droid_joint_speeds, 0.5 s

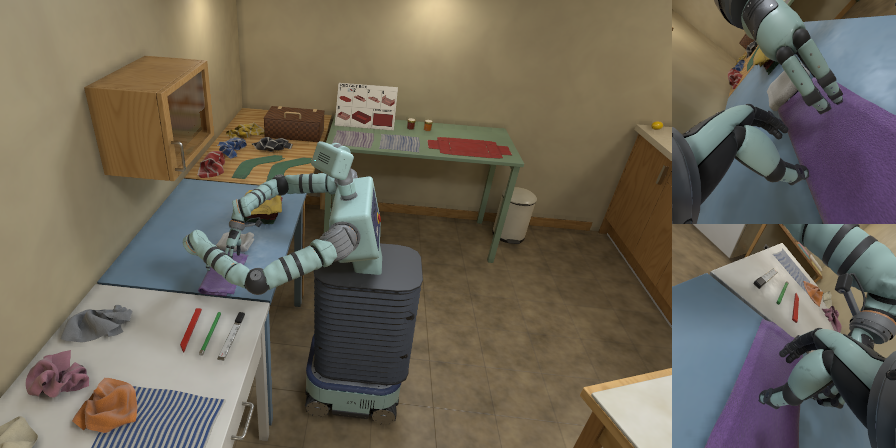R joints 92 26 -64 84 99 -66 16, 527 126 68, 1 4 -100, 23 97 4, 54, tips 12 6 105, 18 72 106, 3 73 106. L joints 73 50 -40 73 128 -92 -26, 612 164 58, 0 -4 -100, -10 99 -4, 53, tips 13 -6 104, 18 -72 105, 3 -72 105. Torso joints 150. Base. Camera 13 1626 1227, 6 -84 -54, -99 -10 5

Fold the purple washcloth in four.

[-0.07, -0.19, 0.06, -0.33, 0.23, -0.06, -0.59, 0.33, 0.000, 0.000, 0.000, 0.000, 0.000, 0.000, 0.000, 0.000, 0.000, -0.02, -0.11, -0.03, -0.10, -0.03, -0.02, -0.13, 0.33, 0.000, 0.000, 0.000, 0.000, 0.000, 0.000, 0.000, 0.000, 0.000, 0.000, 0.000, 0.000, 0.000]
